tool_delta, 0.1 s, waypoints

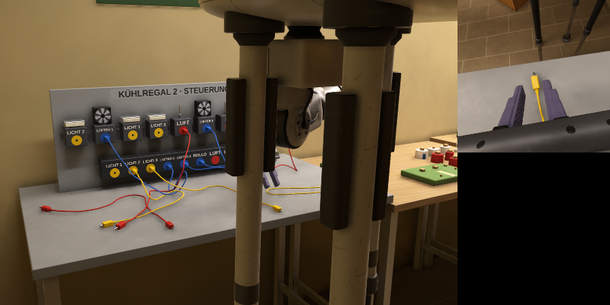R 133 426 1341, 33 76 -56, -85 -2 -52, 28. Base. Camera 508, 0 24 97, 100 0 0

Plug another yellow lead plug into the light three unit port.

R500500504500500500500 B500500500
